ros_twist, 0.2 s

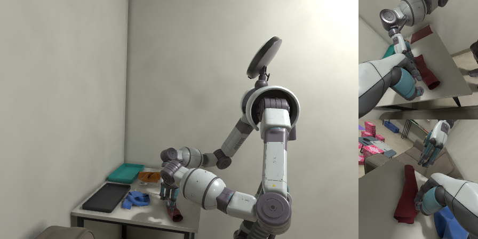R 530 71 42, 0 1 -100, 0 100 1, 0, tips 21 55 150, 30 67 153, 6 67 153. L 464 255 93, 0 -1 -100, -30 95 -1, 20, tips 21 -38 153, 30 -78 155, 6 -78 154. Base. Camera 266 1400 704, 16 -98 -14, -98 -17 6

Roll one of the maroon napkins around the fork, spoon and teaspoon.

right_twist: {linear: {x: 0.020, y: 0.005, z: -0.021}, angular: {x: 0.00, y: 0.00, z: 0.00}}
right_gripper: {position: 0.000}
right_thumb: {thumb_x: 0.000, thumb_y: 0.000, thumb_z: 0.000}
right_index: {index_x: 0.000, index_y: 0.000, index_z: 0.000}
right_middle: {middle_x: 0.000, middle_y: 0.000, middle_z: 0.000}
left_twist: {linear: {x: -0.007, y: 0.010, z: 0.023}, angular: {x: -0.01, y: 0.00, z: 0.22}}
left_gripper: {position: 0.025}
left_thumb: {thumb_x: 0.000, thumb_y: 0.010, thumb_z: 0.000}
left_index: {index_x: 0.000, index_y: -0.010, index_z: 0.000}
left_middle: {middle_x: 0.000, middle_y: -0.010, middle_z: 0.000}
cmd_vel: {linear: {x: 0.000, y: 0.000}, angular: {z: 0.00}}
